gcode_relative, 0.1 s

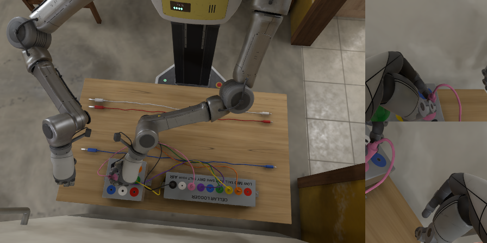R 693 -397 102, 16 -25 -95, 96 27 9, 9, tips 16 33 134, 17 68 135, 7 47 80, -11 43 71. L 679 -247 102, 12 -67 -73, -98 -18 0, 1, tips 17 -39 135, 17 -62 136, 7 -49 67, -11 -47 59. Base. Camera 748 27 1045, -31 -4 -95, -10 99 -1

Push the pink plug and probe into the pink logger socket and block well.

T1 G91 G1 X0.0 Y0.0 Z0.0 A0.0 B0.0 C0.0 S8.9
T2 G91 G1 X0.0 Y0.0 Z0.0 A0.0 B0.0 C0.0 S0.0
